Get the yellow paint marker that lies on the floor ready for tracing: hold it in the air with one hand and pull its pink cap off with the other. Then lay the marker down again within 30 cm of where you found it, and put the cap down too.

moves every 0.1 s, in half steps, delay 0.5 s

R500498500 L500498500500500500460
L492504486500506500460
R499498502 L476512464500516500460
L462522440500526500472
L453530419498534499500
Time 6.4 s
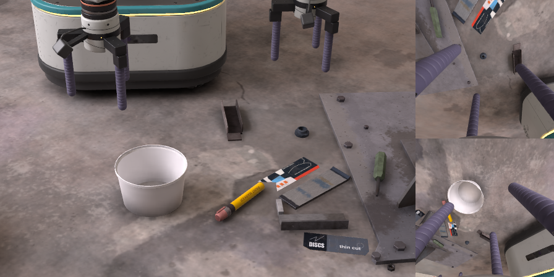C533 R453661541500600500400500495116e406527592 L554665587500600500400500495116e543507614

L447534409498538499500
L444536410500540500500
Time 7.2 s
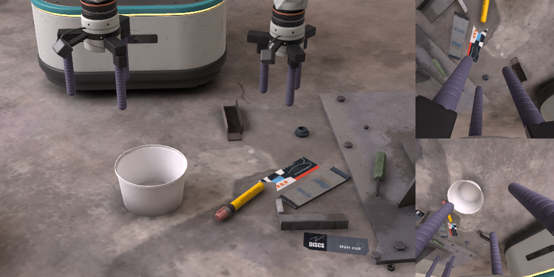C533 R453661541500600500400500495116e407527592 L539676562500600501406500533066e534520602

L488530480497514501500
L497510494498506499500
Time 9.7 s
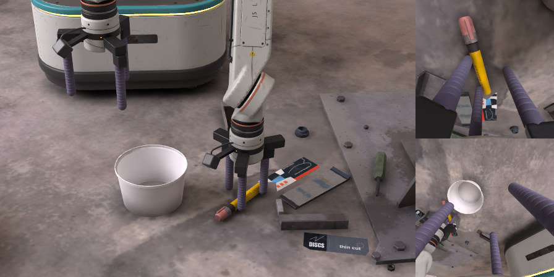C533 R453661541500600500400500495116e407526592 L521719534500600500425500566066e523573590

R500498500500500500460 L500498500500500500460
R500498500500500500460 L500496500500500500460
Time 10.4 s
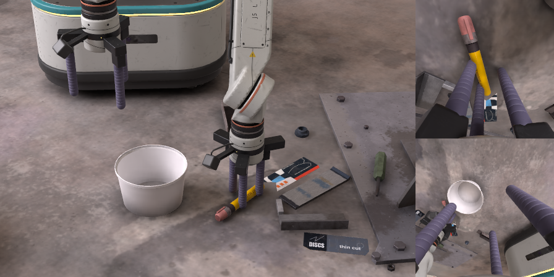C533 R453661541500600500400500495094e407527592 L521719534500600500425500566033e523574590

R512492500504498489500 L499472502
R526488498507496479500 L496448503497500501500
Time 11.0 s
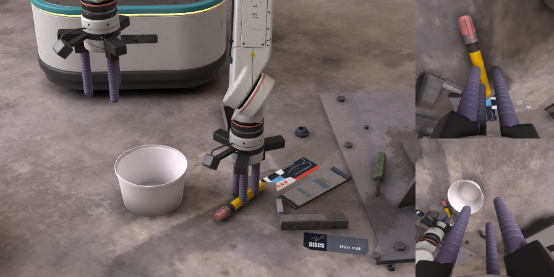C533 R453661541500600500400500495052e406527592 L521719534500600500425500566027e523573590

R549482497512494461500 L472426519467516518500
R553486499514494458500 L465424526464518519500
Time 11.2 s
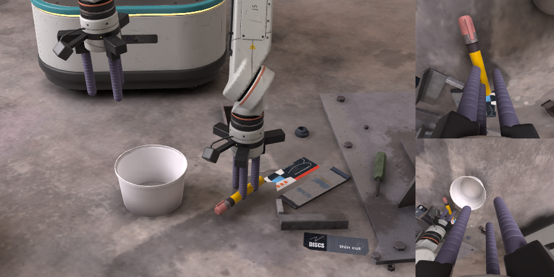C533 R456660540508600503401508494052e401528590 L520713534500600499425500566027e523567589

R556488501516494454500 L458424534463520521500
R554494505514492453500 L455428541462518523500
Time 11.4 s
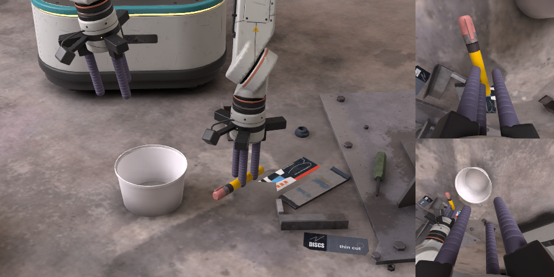C533 R460658540520598508402520492052e394532588 L519706535496599491428503569027e527557590

R551498507513494455500 L455434541463518521500
R539504508510496465500 L460450535471514516500
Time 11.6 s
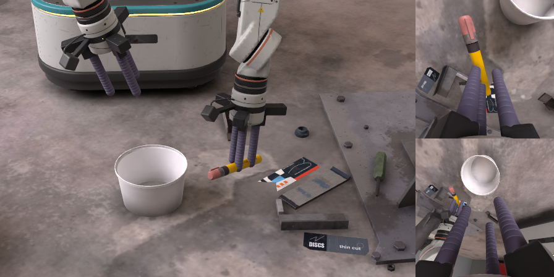C533 R466657539533594512406534491052e387538586 L517698536489597480432507573027e534548592

R526504507507496474500 L471468528480510512500
R512502507 L485484515489506508500
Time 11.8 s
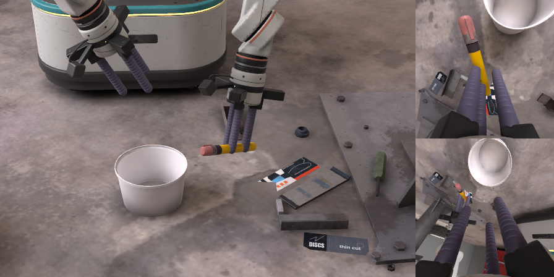C533 R471655539546587518413548491052e382546585 L514690539481593468436513576027e542541596

L495494504
R502498501501500498500
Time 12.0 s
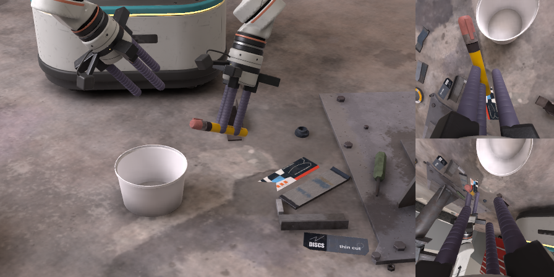C533 R477654539560576524423563492052e378557584 L509682544471586457440519578027e552537602

hold
hold
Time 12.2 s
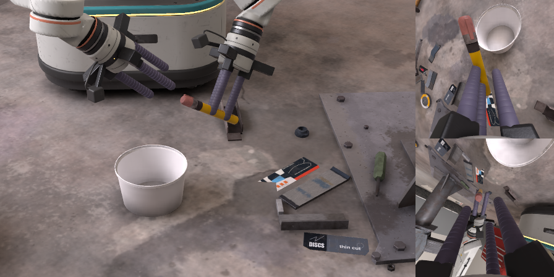C533 R482655540569566529432573493052e377566584 L504676548464578450443524579027e559537606

hold
hold
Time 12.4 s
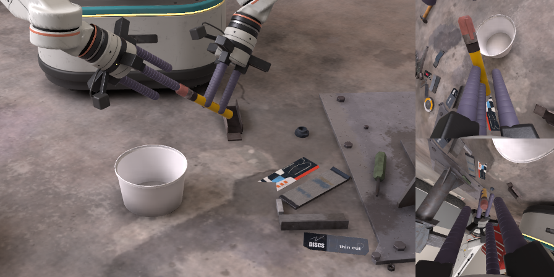C533 R483655541572562531436577494052e377570584 L502674550460575447444526579027e563538608

R499496502
R500494504
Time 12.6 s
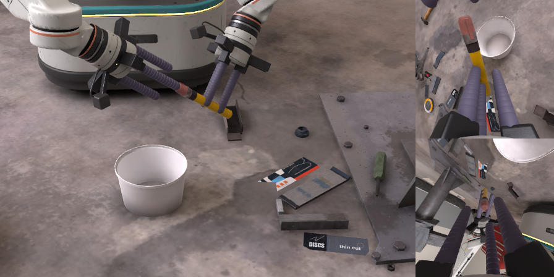C533 R484655541573562531437577494052e377570584 L502674550460574447444526579027e564538608

hold
hold
hold
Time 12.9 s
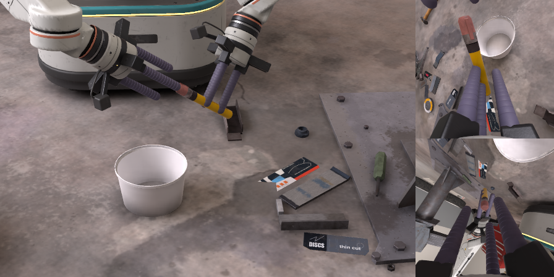C533 R484655541573561531437577494052e377571584 L502674550460575447444526579027e564538608

R511510504e509520500
R524520511
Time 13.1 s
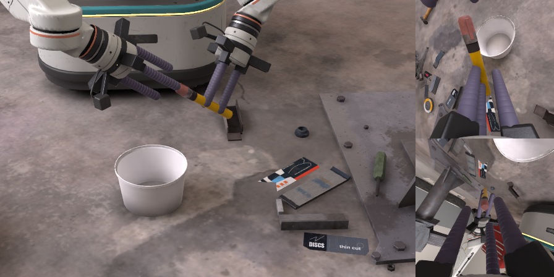C533 R484655541573561531437577494052e377571584 L502674550460575447444526579027e564538608

R531524515
R528520511498502499500
R524520511
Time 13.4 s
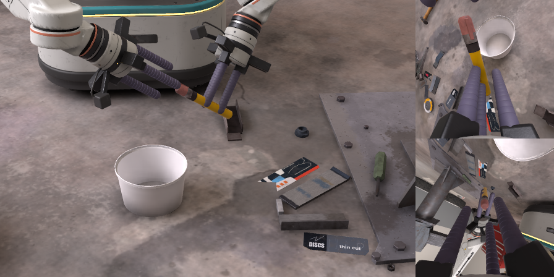C533 R484655541573561531437577494052e377570584 L502674550460575447444526579027e564538608

R516512509
R507504504
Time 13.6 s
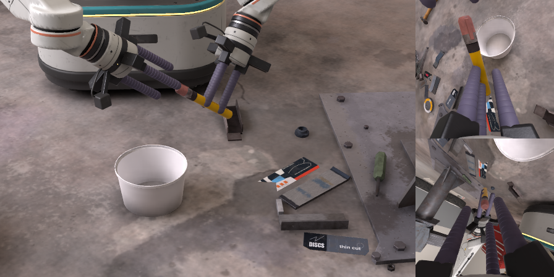C533 R485656541573561531437577494052e377571584 L502674550460575447444526579027e564538608

R502500501
hold
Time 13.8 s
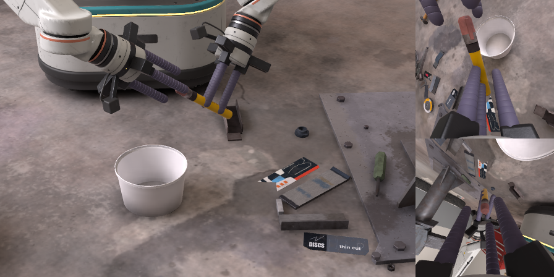C533 R488659543573561531437578495052e380574584 L502674550460575447444526579027e564538608

hold
R499498502500500500460
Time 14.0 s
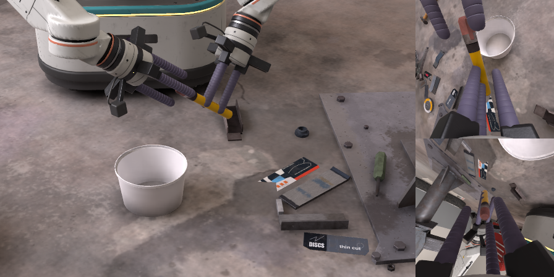C533 R491661544573561530437578495052e382575584 L502674550460575447444526579027e563538608

R499498502500500500460
R500498500500500500460
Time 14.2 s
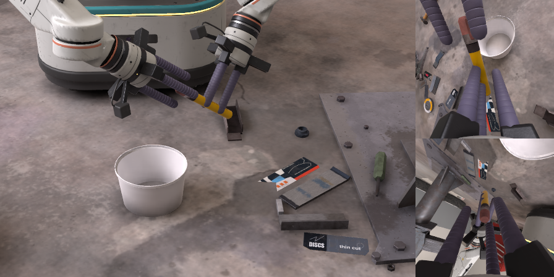C533 R492662545573561530437578495052e382576584 L502674550460575447444526579027e563538608

hold
R499498502500500500467
hold
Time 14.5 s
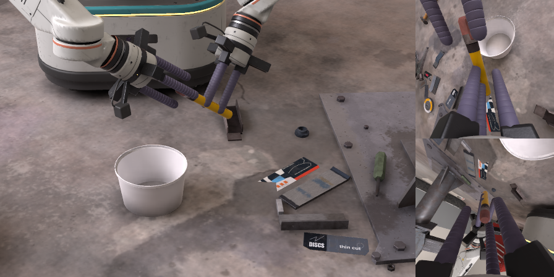C533 R492662544573561530437578495052e382576584 L502674550460575447444526579027e564538608

R497496501 L502498501
R492490498 L504500502
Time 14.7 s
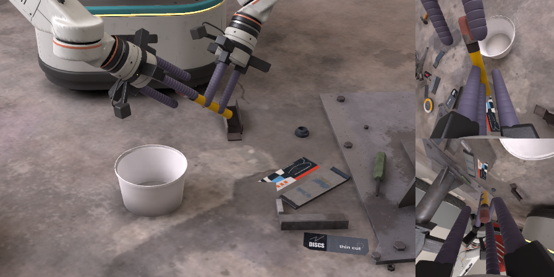C533 R492662545573561530437578495044e382576584 L502674550460575447444526579027e564538608

R483482493 L505502503
R470472488 L510506503
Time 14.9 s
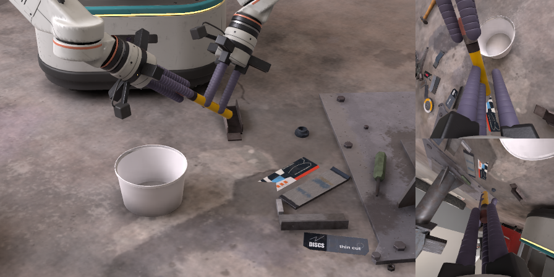C533 R492662544573561530437578495017e383576584 L502674550460575447444526579027e564538608

R466470486 L508504502
R474476490 L505502503
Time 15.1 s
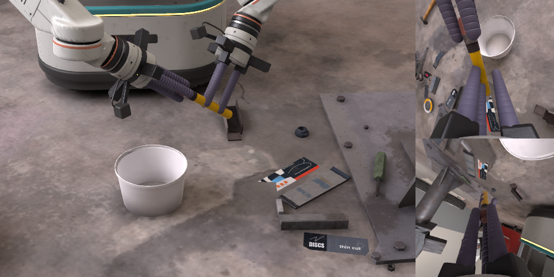C533 R492662545573561530437578495017e382576584 L502674550460575447445526579027e564538608

R482484495 L503502504
R492490498
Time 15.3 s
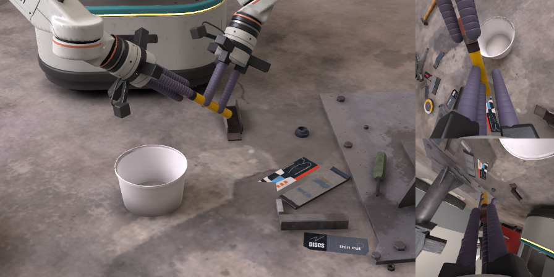C533 R491661544573561530437577495017e382575584 L502674550459575447445526579027e564538609

L502498501
hold
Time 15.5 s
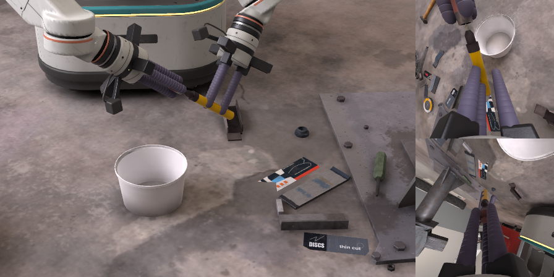C533 R488658543573561530437577495017e380573584 L503675550460575447444526579027e564539609

hold
R502514526493500512500 L508510489507496495500
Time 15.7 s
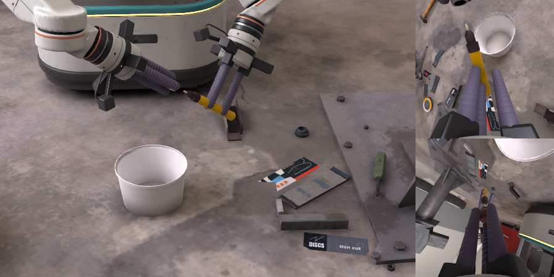C533 R485656542573561530437577495017e377572584 L504675550460575447444526579027e565540609

R502532554488500526500 L520524477516492491500
R504552575484500537500 L530538466526488487500
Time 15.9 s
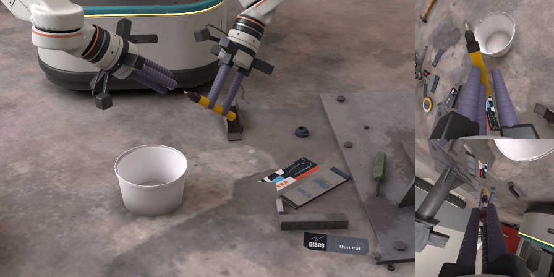C533 R484656541573561530437578495017e377571584 L504676550460575447444526579027e565540609

R504568584482500545500 L537550461532484483500
R501576581481500547500e594430499 L536554463533484482500
